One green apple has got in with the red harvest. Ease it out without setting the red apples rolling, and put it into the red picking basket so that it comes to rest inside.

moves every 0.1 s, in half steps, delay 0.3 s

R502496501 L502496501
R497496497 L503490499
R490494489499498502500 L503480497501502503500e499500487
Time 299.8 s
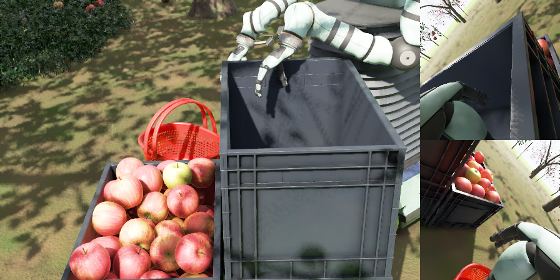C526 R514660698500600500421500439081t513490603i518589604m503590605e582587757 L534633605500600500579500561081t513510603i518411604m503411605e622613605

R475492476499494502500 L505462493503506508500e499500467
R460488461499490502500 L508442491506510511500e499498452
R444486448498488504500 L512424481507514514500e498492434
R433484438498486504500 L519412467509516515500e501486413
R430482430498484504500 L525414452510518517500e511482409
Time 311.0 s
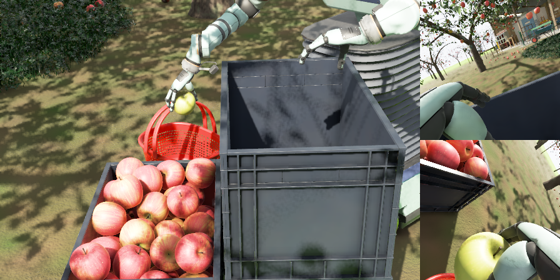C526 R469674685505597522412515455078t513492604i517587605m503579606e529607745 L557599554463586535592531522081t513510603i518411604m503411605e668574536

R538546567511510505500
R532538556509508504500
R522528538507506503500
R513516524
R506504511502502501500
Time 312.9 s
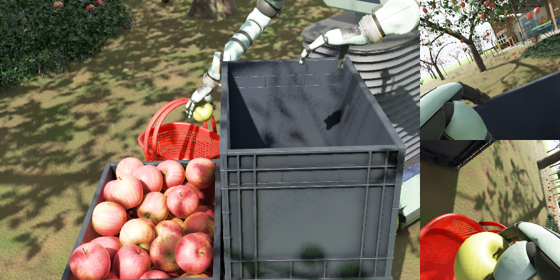C526 R482694713504593536406516470078t513492604i517587605m503579606e548611749 L557599554463586535592531522081t513510603i518411604m503411605e668574536

Re553546425
Re546542418
R502500501t499518503i500488503e527530435
R502510501e505512474
R499526502e486504496
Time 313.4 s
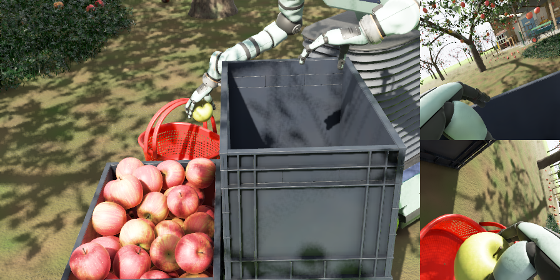C526 R482694713504593536406516470078t513492604i517587605m503579606e565623734 L557599554463586535592531522081t513510603i518411604m503411605e668574536

R498542505e479504497
R498560510500498500500e472506490
R497576512
R497586512
R498588510498500499500
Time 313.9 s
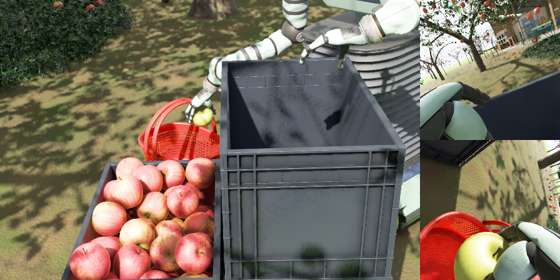C526 R482700714504593536406516470079t513492604i518587605m503579606e566627726 L557599554463586535592531522081t513510603i518411604m503411605e668574536

R498584510
R498574510500500500500
R499562508
R499550508
R489532530505502502500
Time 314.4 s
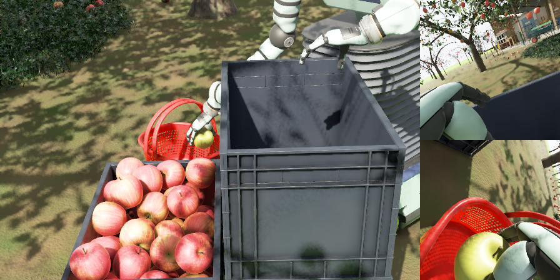C526 R481722716504593536406516469079t513492604i518587605m503579606e553630719 L557599554463586535592531522081t513510603i518411604m503411605e668574536

R494520528506502501500
R514516482497498497500e431482464
R511506476e442480472
R511500466e476488485
R505498494499500497500e496500498
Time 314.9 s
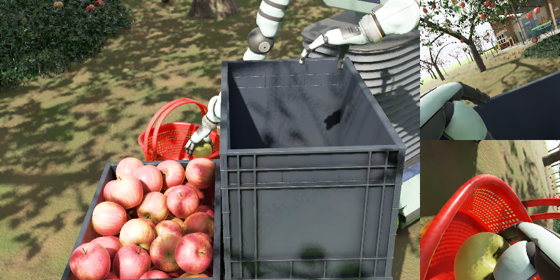C526 R479738721504593538406516470079t512492604i518587605m503579606e535629708 L557599554463586535592531522081t513510603i518411604m503411605e668574536

hold
Rt501517504
R501494503
hold
hold
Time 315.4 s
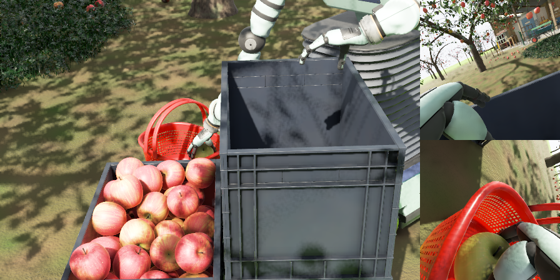C526 R481739718505593536407517468079t512492604i518587605m503579606e528627704 L557599554463586535592531522081t513510603i518411604m503411605e668573536

R502494501
hold
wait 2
R500494504t500510503i499495502m500497500e511504500
R499492502t500501500i500499500m500499500e519508502
R500492500t500499500i500501500m500501500e524508506
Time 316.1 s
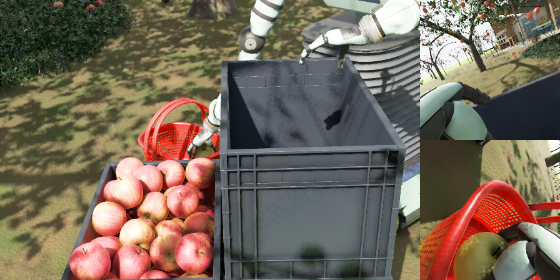C526 R481739718505593536407517469081t513489603i518587605m503579606e528627704 L557599554463586535592531522081t513510603i518411604m503411605e668573536

R498488504i500502499m500502500e527508514
R494480508501500503500m500502500e537508530
R500474500m500504500e551506547
R508460488498500499500t500501500m500508500
R511442485m500508499
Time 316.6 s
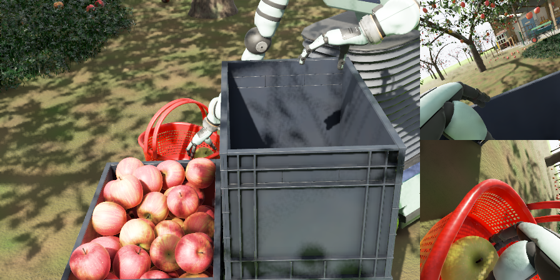C526 R480738719505593536406517469081t513488603i518586605m503580606e533629706 L557599554463586535592531522081t513510603i518411604m503411605e668573536

R508424486
R506410487
R507404485i500504499
R509404484
R509406484
